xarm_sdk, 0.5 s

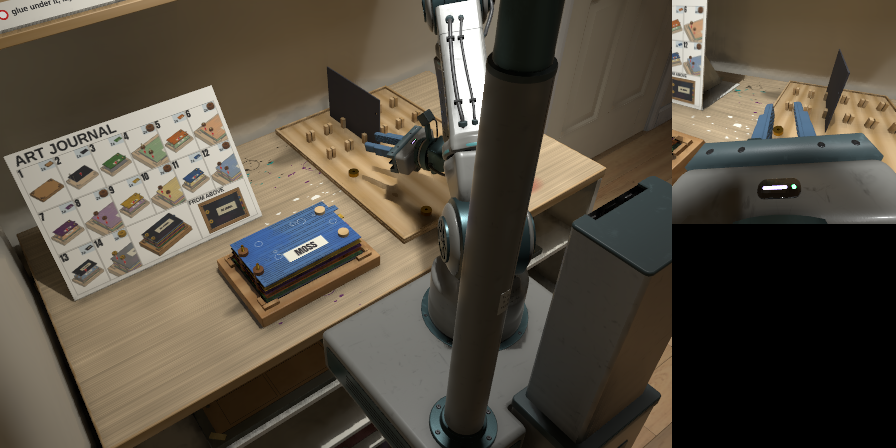R 545 -167 119, 94 30 -16, 32 -94 12, 28. Base. Camera -355 493 863, 64 -39 -66, -56 -83 -5
arm.set_servo_cartesian([545.0, -166.9, 118.7, 143.9, -78.4, 54.3])
arm.set_gripper_position(216)
base.move(0.0, 0.0, 0.0)

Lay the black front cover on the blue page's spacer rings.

arm.set_servo_cartesian([584.2, -247.9, 102.4, 154.0, -88.9, 28.1])
